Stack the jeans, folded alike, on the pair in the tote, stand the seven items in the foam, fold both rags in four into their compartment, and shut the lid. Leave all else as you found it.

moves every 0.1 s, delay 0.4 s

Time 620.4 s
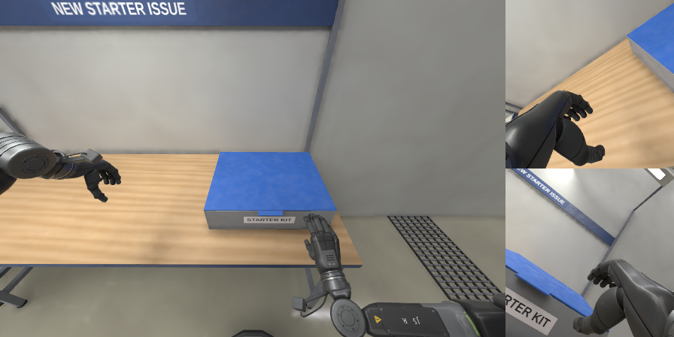C539 R547625326494550587496413549070t515504625i521589626m504589626r488590622l472591609e624594261 L391593342501600500517500401060t515490624i521416625m504416626r488415622l472413609e366560247 E500538

hold
hold
hold
hold
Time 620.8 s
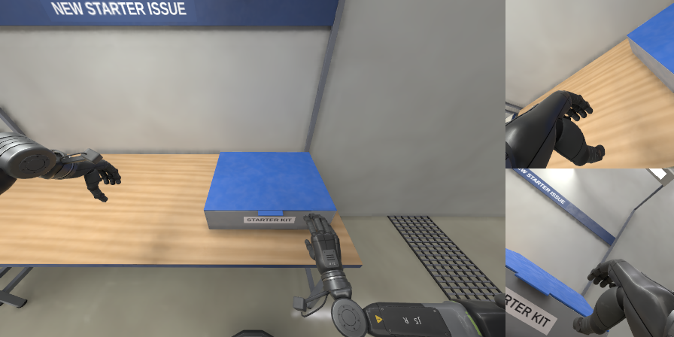C539 R547625326494550586496413550070t515504625i521589626m504589626r488590622l472591609e624594261 L391593342501600500517500401060t515490624i521416625m504416626r488415622l472413609e366560247 E500538

hold
hold
hold
hold
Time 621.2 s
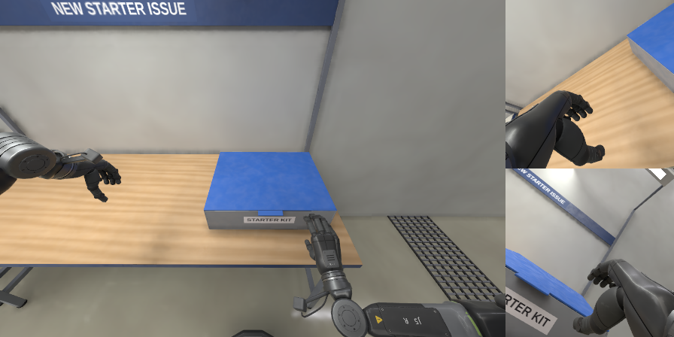C539 R547625326494550586496413550070t515504625i521589626m504589626r488590622l472591609e624594261 L391593342501600500517500401060t515490624i521416625m504416626r488415622l472413609e366560247 E500538

hold
hold
hold
hold
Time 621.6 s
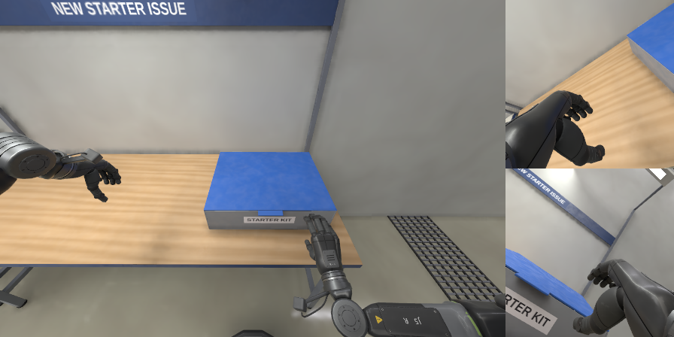C539 R547625326494550586496413550070t515504625i521589626m504589626r488590622l472591609e624594261 L391593342501600500517500401060t515490624i521416625m504416626r488415622l472413609e366560247 E500538

done
